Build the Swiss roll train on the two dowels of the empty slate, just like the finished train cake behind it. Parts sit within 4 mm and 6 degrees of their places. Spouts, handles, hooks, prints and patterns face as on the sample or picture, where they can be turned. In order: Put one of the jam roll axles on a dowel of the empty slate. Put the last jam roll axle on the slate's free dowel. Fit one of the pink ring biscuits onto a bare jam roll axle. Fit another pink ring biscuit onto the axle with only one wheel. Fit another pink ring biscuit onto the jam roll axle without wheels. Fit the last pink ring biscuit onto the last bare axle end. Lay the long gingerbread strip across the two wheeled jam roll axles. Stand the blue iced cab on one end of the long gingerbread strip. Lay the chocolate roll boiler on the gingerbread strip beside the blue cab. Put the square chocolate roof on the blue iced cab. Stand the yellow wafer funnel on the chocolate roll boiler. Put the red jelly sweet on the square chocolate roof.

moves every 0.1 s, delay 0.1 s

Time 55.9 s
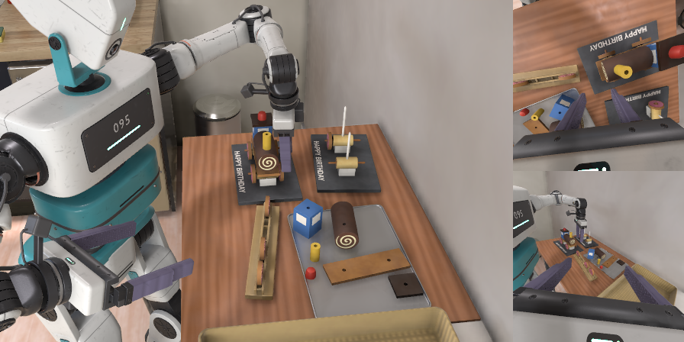C537 R461653406563535570575496435128e375688375 L513701525505600508507492599061e499638594

L477506463494501503500
L480512469495500502500
L484517475496500502500
L491517485
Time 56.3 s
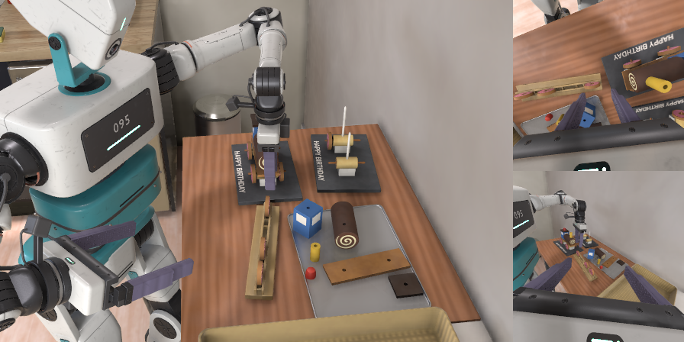C537 R461653405563535570575496435128e375688375 L504706511501600501508499600061e505638585

L496514494
L499508499
hold
hold
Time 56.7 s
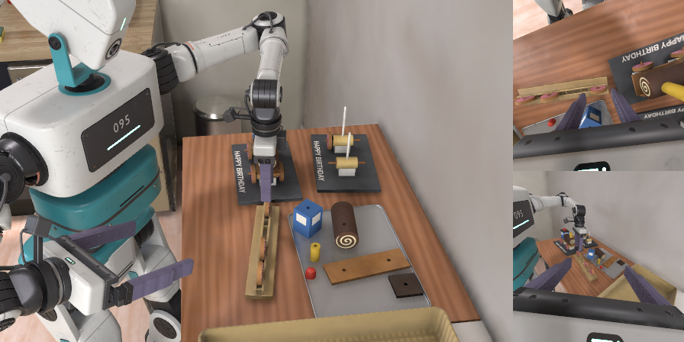C537 R461653405563535570575496435128e375688375 L503710509501600500508500600061e505639584

L500505500500500501500
L501510500
L501517500e501502499
L500521500
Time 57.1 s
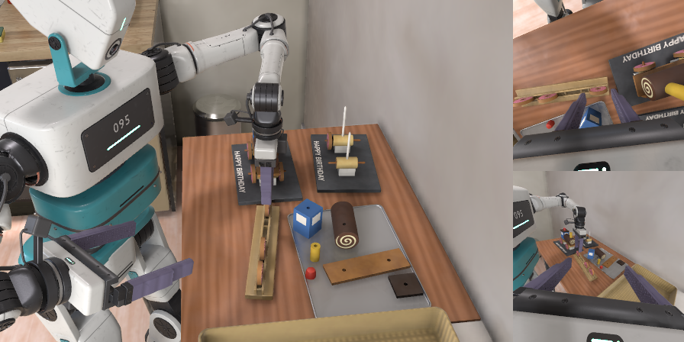C537 R461653405563535570575496435128e375688375 L504714509500600500508500600061e506640584

L500520500
L500518500
L500515500
L500510500
